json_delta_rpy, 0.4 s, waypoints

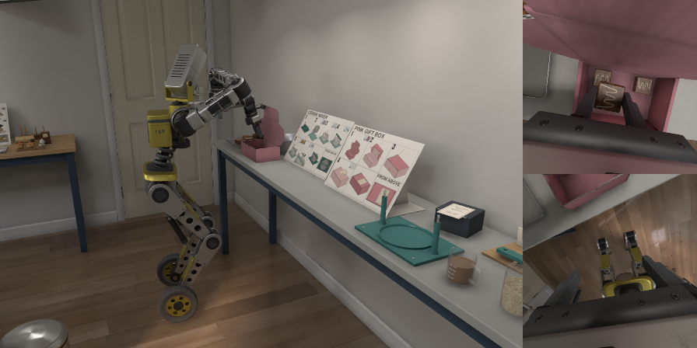R 240 36 255, 0 0 -100, 0 -100 0, 110. L 474 97 120, 32 5 -95, 12 -99 -1, 44. Base. Camera -87 -2154 632, 23 92 -31, 97 -25 -1

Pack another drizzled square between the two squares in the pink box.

{"right": {"position": {"x": -0.1, "y": 0.2, "z": 0.5}, "rotation": {"roll": 0.1, "pitch": 0.0, "yaw": 0.0}}, "left": {"position": {"x": 14.3, "y": -33.0, "z": -6.9}, "rotation": {"roll": -0.4, "pitch": -0.4, "yaw": 3.0}, "grip": 0.35}}
